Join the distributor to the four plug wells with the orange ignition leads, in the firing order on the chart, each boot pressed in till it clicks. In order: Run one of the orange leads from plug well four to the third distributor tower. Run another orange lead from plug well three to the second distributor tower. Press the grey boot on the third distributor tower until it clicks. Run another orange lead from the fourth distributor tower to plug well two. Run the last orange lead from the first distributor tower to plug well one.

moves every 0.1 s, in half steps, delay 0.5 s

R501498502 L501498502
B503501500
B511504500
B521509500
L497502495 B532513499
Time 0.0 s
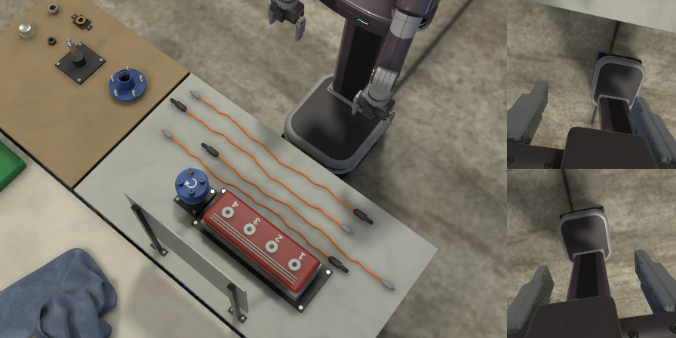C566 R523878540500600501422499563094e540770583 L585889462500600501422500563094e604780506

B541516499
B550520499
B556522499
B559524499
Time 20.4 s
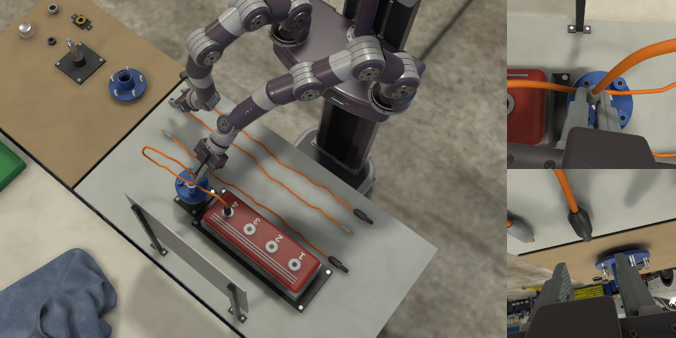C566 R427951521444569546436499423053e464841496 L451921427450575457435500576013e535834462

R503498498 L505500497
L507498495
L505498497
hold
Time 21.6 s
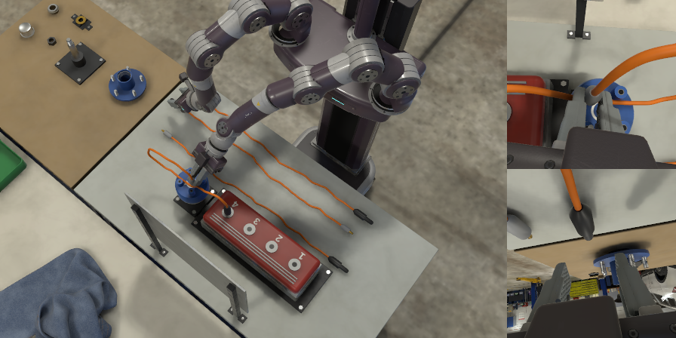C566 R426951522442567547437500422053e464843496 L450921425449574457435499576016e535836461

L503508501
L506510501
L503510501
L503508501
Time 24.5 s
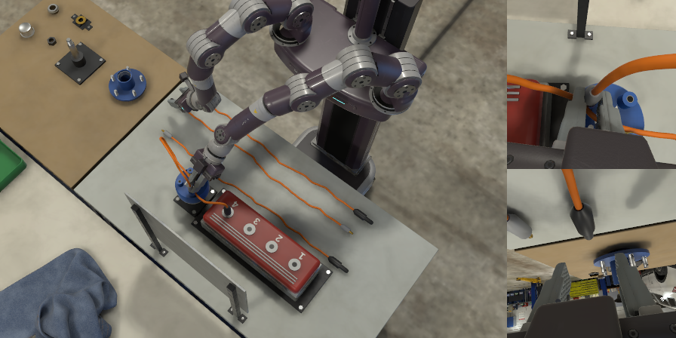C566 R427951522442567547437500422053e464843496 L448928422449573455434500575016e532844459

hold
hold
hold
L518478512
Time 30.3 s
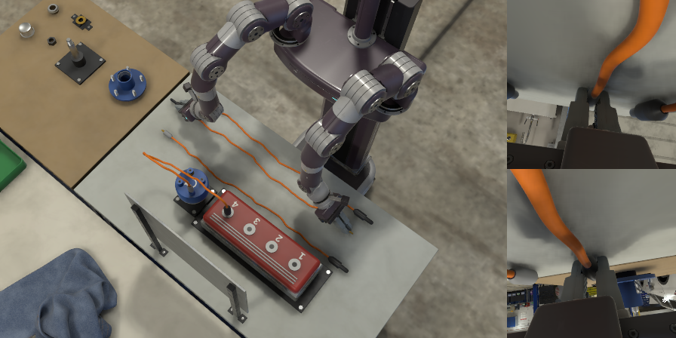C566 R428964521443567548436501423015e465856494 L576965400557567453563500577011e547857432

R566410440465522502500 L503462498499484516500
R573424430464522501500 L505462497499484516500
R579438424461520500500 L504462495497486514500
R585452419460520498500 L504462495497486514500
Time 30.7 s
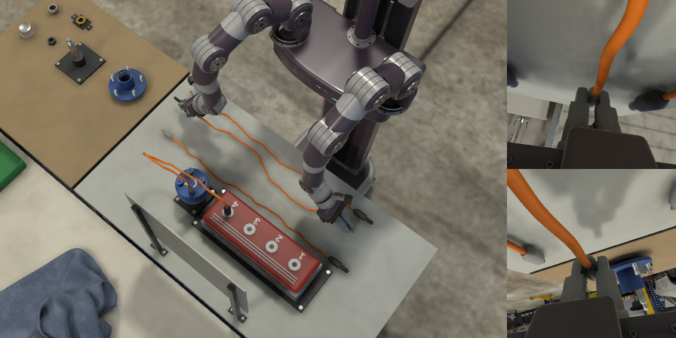C566 R434951515445573540430486430015e467843492 L576960399556571457557505582011e549851430

R588462417461520496500 L504464495499484516500
R591472413462518495500 L503464493499484516500
R593480409462518495500 L503464493497486514500e518454490
R593484409459518494500 L503464491496488515500
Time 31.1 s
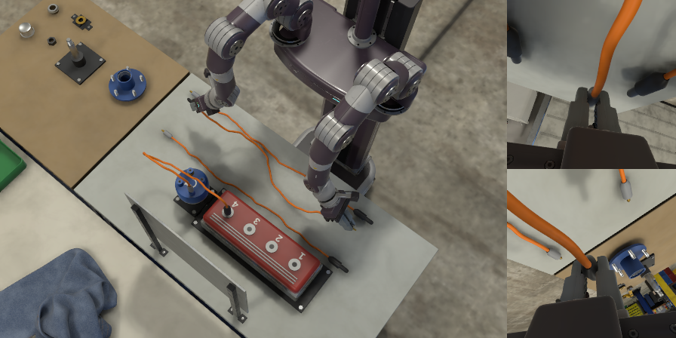C566 R448933501448581528421467448015e480819488 L576952399552577462547512588011e552840428

R593484409458516492500 L502464489497486517500
R594484411459516490500 L503466491497486517500
R593484409460516488500 L503466491497488517500
R594484408460516488500 L503466486497490517500
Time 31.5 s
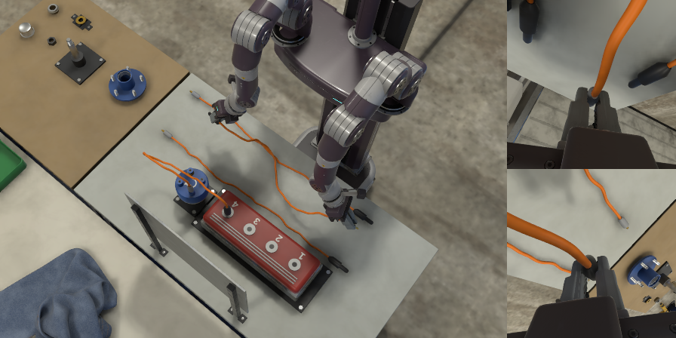C566 R467926483452587511415456470015e497807484 L576944397547582466535518592011e557830427

R590484406462518487500 L501466484497490517500
R583484399462518487500 L503466483497488517500
R573486391462518487500 L503468483495488518500
R553490383464518486500 L502468482495490518500
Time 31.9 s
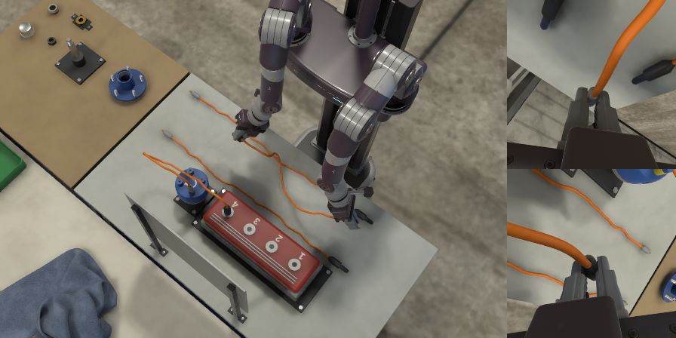C566 R486923464456589492411455494015e514804484 L577937395540586468524524594011e562820426

R530494377464518486500 L502470482498492518500
R498500375464520486500 L501470480498492518500
R472504378464520486500 L500470478496490519500
R453506394464520486500 L500470478496490519500
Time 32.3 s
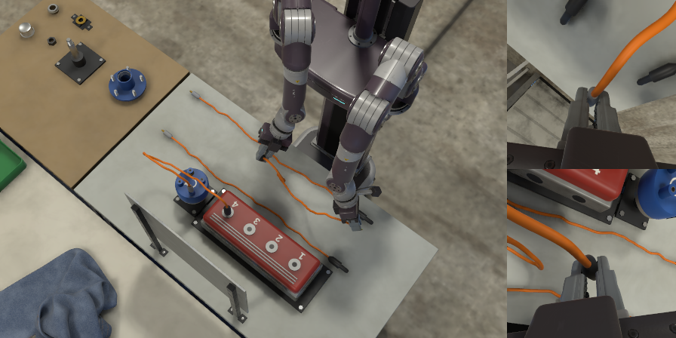C566 R504920443459587473409463518015e526804484 L577930391531590469513529595011e569812426

R446504411465522488500 L501472480498492521500
R453502435468520488500 L501478484498494518500
R467502455474516491500 L502484492497496514500
R481500476484508494500 L501490497498496508500
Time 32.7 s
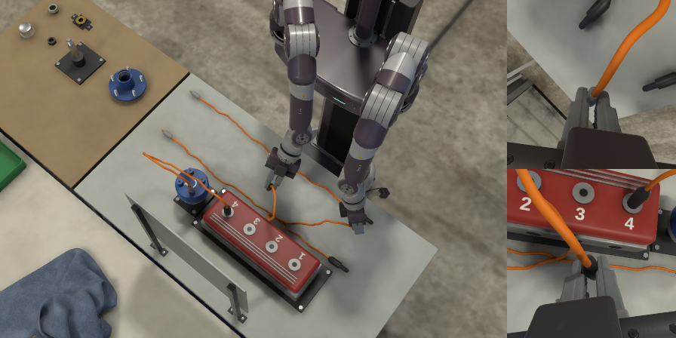C566 R508920417462583459410479539015e529812479 L578924386521593468502532595011e575806427

R493496493
hold
hold
hold
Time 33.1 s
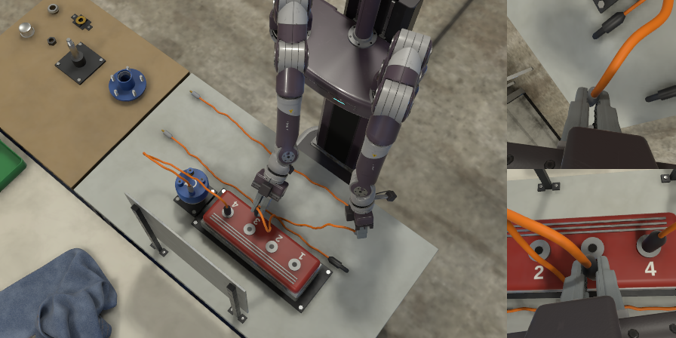C566 R498922400462576446416497555015e523824476 L578919381510594467492533594011e582801428

hold
L499498506
R499498506 L497498507
hold
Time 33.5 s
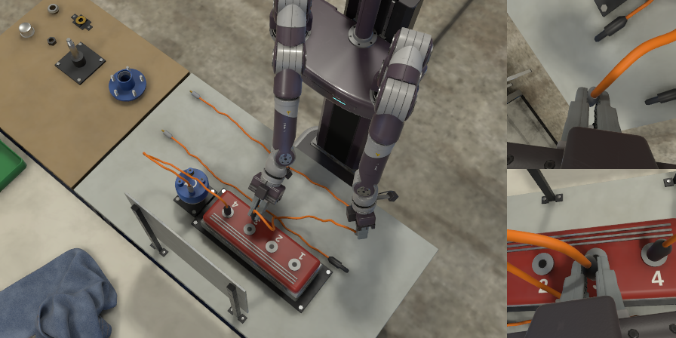C566 R496922398462574444418501557015e522828476 L578919381508594467490534594011e583801428

R499498503
hold
hold
hold
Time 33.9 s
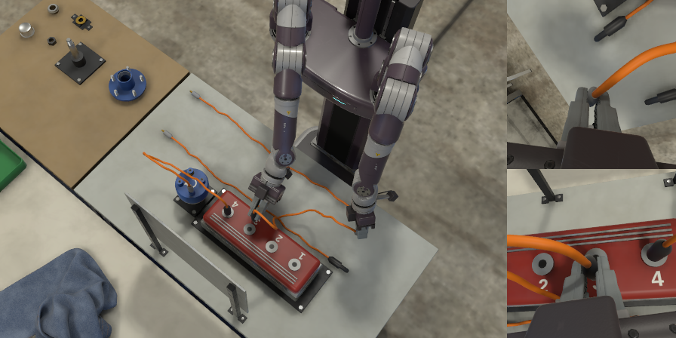C566 R496922398462574444418501557015e522828476 L578919381508594467490534594011e583801428

hold
hold
hold
hold
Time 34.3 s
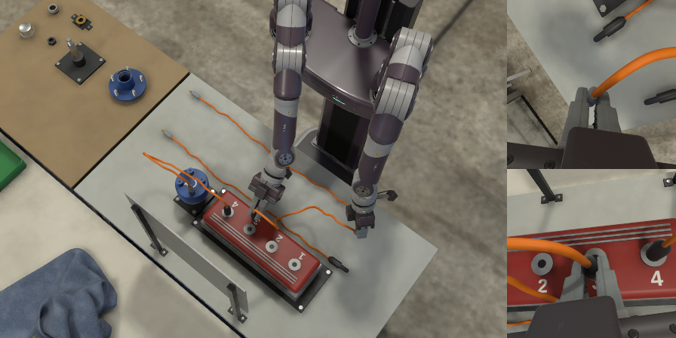C566 R496922398462574444418501557015e522828476 L577919382508594467490534594011e583801429

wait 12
R493502493
R486506483498500501500
R482508481
R483508483
R490510490497500499500
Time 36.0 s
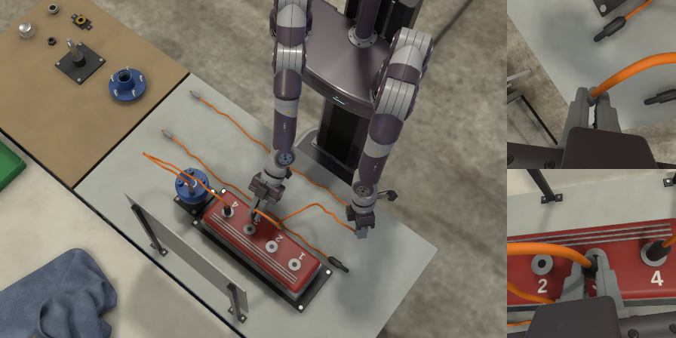C566 R496923398462574444418501557015e522828476 L577919381508594467490534594011e583801429

R498510497
R499512503
R499512503
R499514503
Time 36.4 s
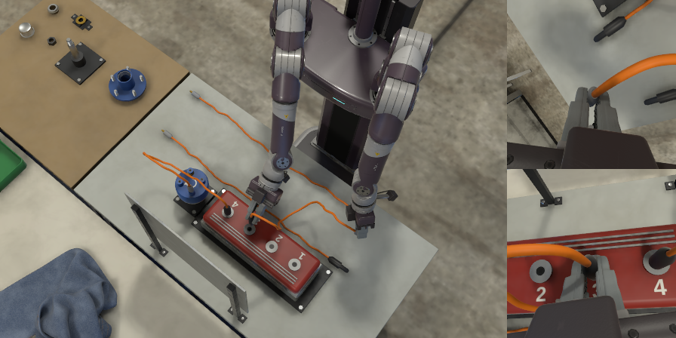C566 R494924395462573444418501557015e521830474 L577919381508594467490534594011e583801429

R499512503
R499506503
hold
L501496504
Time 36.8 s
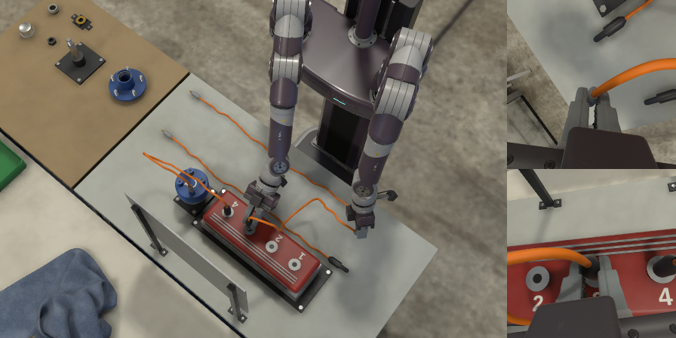C566 R492927393462573443418501557019e520834473 L577919382508594467490533594011e583801429

hold
hold
R501506504
R501518504
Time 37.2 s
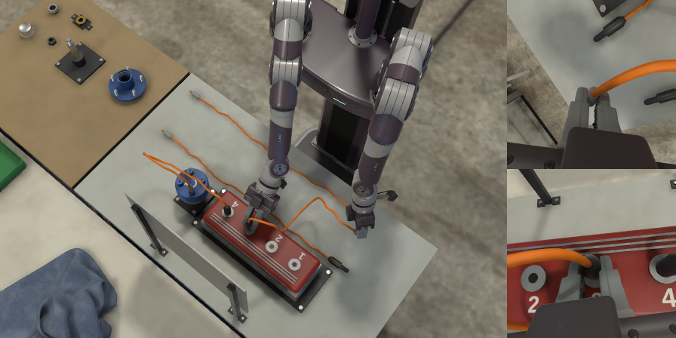C566 R492930393462573443418501557021e520837473 L577919381508594467490533594011e583801429

R501524504
R501528504
R501530504
R501536504
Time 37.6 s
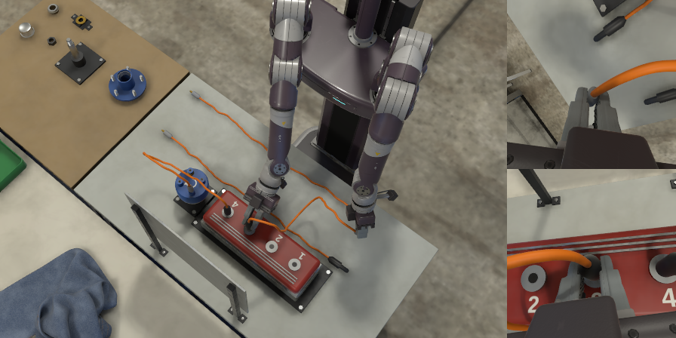C566 R492930393462573443418501557022e520837473 L577919382508594467490534594011e583801429

R499532503
R499524503503500498500
hold
hold
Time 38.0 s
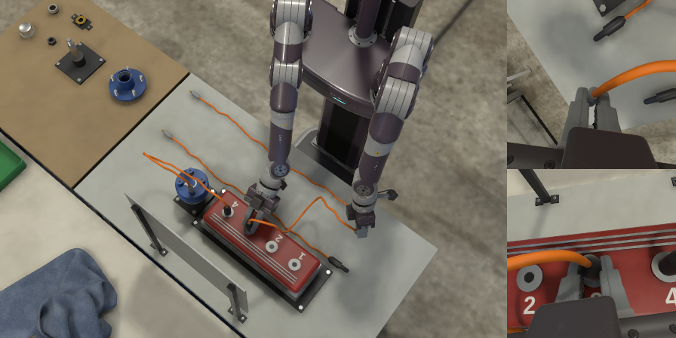C566 R492932393461572442418501557022e520840473 L578918382508594467490534594011e583801429

R499512506
R499504506
R501498504
R501494504
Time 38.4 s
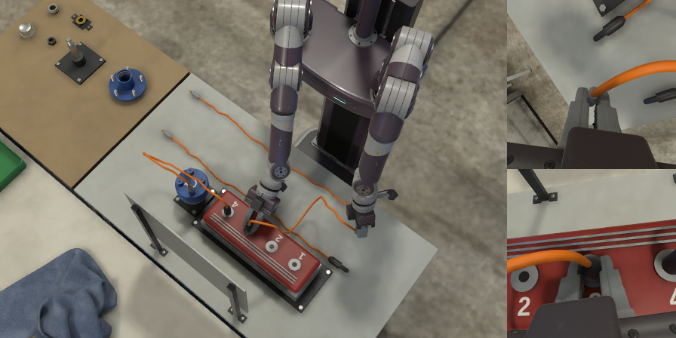C566 R492935393461572442418501557022e520843472 L578918382508594467490534594011e583801429

hold
hold
hold
hold
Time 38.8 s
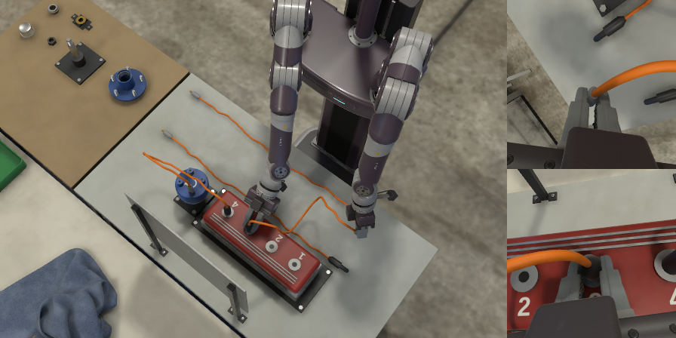C566 R492935392461572443418501557022e520842473 L577919381508594467490534594011e583801429

R501494504500500500514
hold
hold
hold
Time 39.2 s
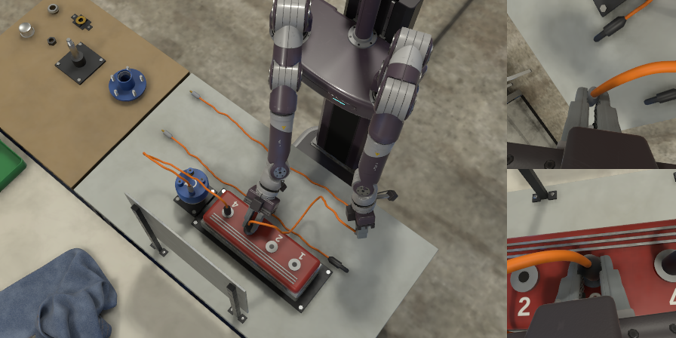C566 R492935392462573443418501557022e520842472 L577919382508594467490534594011e583801429

hold
hold
hold
hold
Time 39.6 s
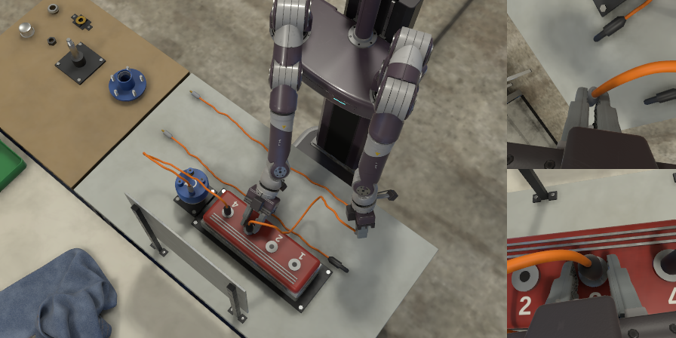C566 R492934393461573443418501557036e520841473 L578918382508594467490534594011e583801429

hold
hold
hold
hold
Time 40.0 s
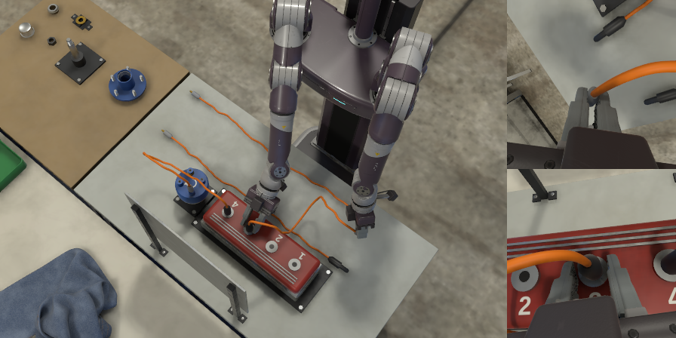C566 R492935393462573443418501557036e520841472 L577919382508594467490534594011e583801429

R511478519510506498500
R525458539523514494500
R538450559531518493500
R550456575535520491500
R563466590535520488500 L499498503
R569480603536520485500 L495498506
R560490612532518483500 L475498524501496504500
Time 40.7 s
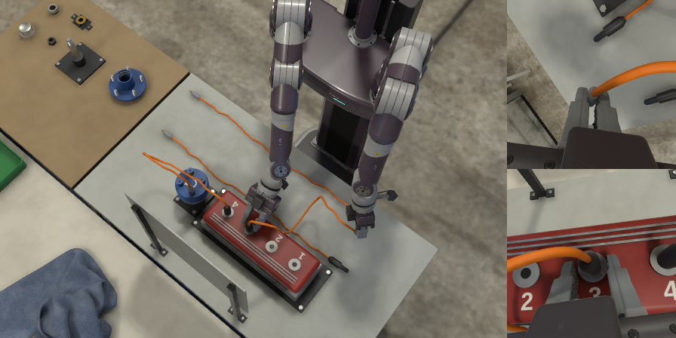C566 R494932395461576448420499559036e521838471 L577919382508594467490534594011e583801429

R542496617527516479500 L450496547501490509500
R501498618521516478500 L426496568502486513500
R463498615516514477500 L409496583503484515500
R431496604510512476500 L401496588504482517500
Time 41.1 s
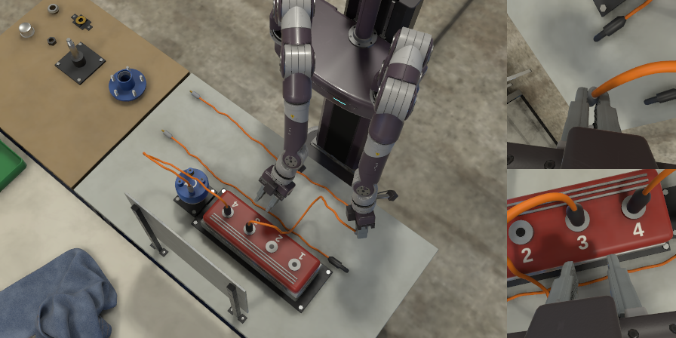C566 R505923411461588473428490569036e527818468 L577919382508594467490533594011e583801429

R413494592506510477500 L401498588505482518500
R405494585501510480500 L401498585504484519500
R404496583497508482500 L402498587505486521500
R403494582494508487500 L403496589505488521500
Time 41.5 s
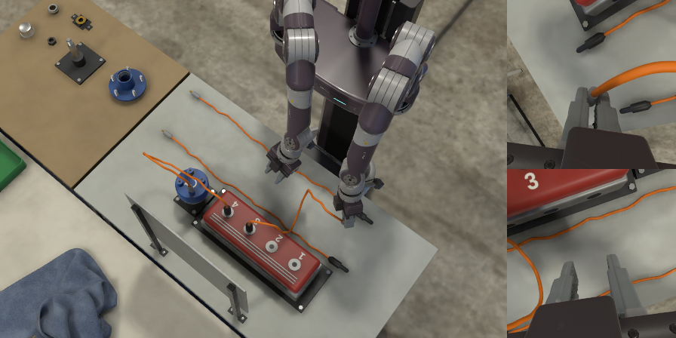C566 R510923434473596492435487575036e528807472 L566918392504595468480533592011e578800435

R400494581490506492500 L402496587503488522500
R400494581487506499500 L402496587503488522500
R399492579485506506500 L402496587503490522500
R398490578483504514500e462498553 L402496587502492523500e475520544
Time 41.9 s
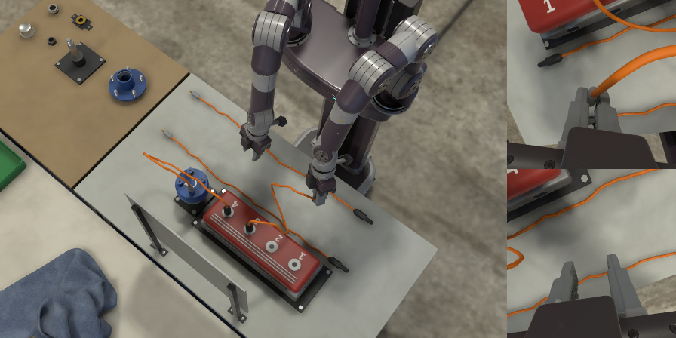C566 R492922453489599495439497579036e510799478 L544918410497595469465528589011e570800446

R399490579483504521500 L401496585503492525500
R398490581482506530500 L397496579501492526500
R399490579482506537500 L391498571500494524500
R406492575484506543500 L386500552498496526500
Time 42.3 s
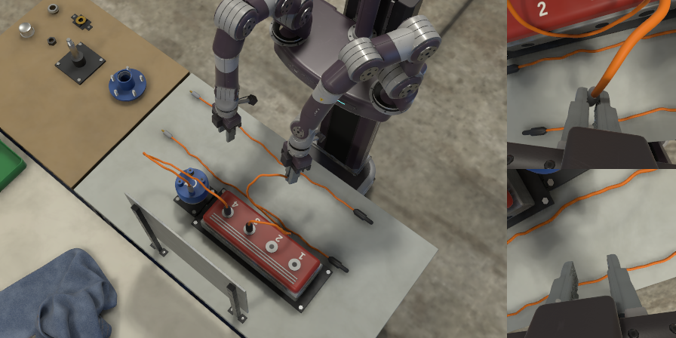C566 R472921470494599487442507581036e488796486 L524917427487594469453522586011e565802458

R414492569484508547540 L378502531497496527500
R432492557486508546540 L378504499495496525500
R452494543488506540540 L384508469494498526500
R476496521494504523519 L398510444492498527500
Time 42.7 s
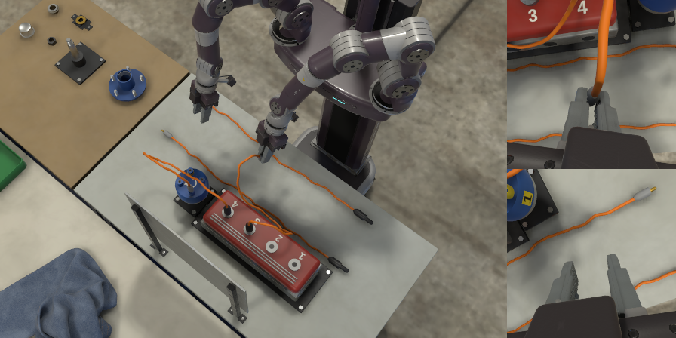C566 R451920486478594474444510582036e475796504 L502917444474591467445514582011e559807467

R495496506 L418508435492498527500
Re547508511 L441504443493498525500
R504496499499500503500 L462502458492498520500
L480500478
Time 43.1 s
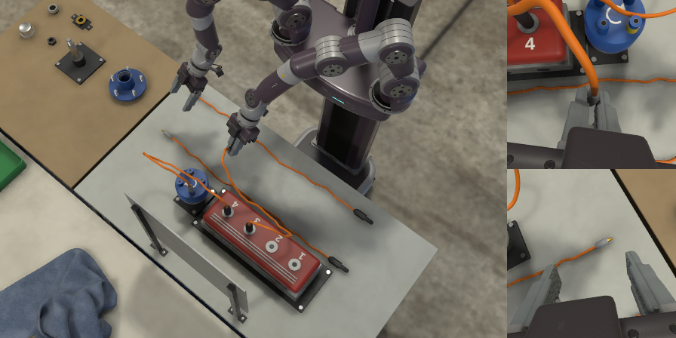C566 R434919499450579465445503584086e468803519 L476918448461584463440507580011e550819471

R502498503
L501498497499500503500
L503498498
hold
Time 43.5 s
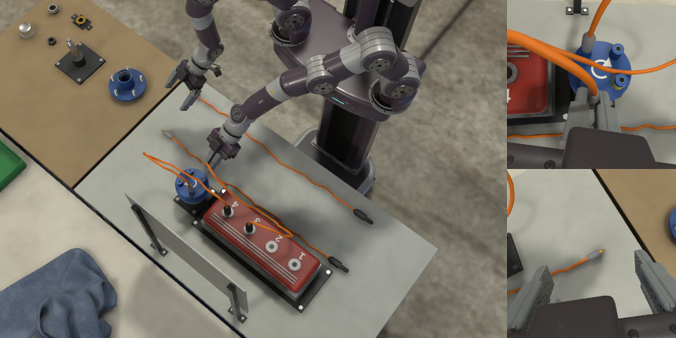C566 R432918500444575464446500584094e466806521 L460921436448575459438500578011e544833467

hold
hold
R504498499
R503498498 L503498498
